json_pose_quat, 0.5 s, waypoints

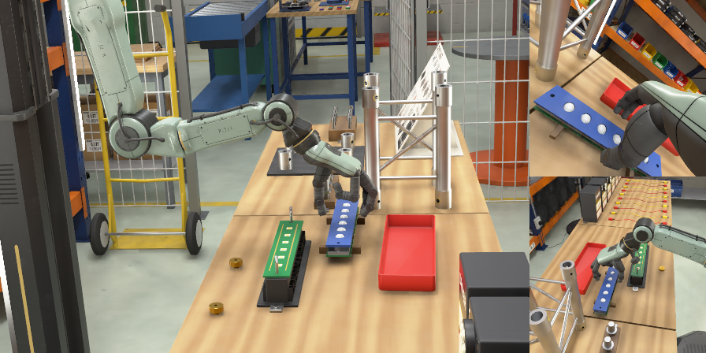R 611 -43 72, 2 0 -100, 100 -8 2, 74, tips 19 10 149, 31 102 150, 8 102 150, -13 49 79. Camera 617 -1909 736, -9 95 -30, 100 8 -6
{"arm": {"position": [0.611, -0.043, 0.072], "rotation": [0.007, 0.735, 0.678, 0.006], "gripper": 0.074, "thumb": [0.019, 0.010, 0.149], "index": [0.031, 0.102, 0.150], "middle": [0.008, 0.102, 0.150], "ring": [-0.013, 0.049, 0.079]}}

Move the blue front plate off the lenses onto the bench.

{"arm": {"position": [0.611, -0.043, 0.060], "rotation": [0.008, 0.735, 0.678, 0.009], "gripper": 0.069, "thumb": [0.019, 0.013, 0.149], "index": [0.030, 0.100, 0.150], "middle": [0.008, 0.099, 0.150]}}
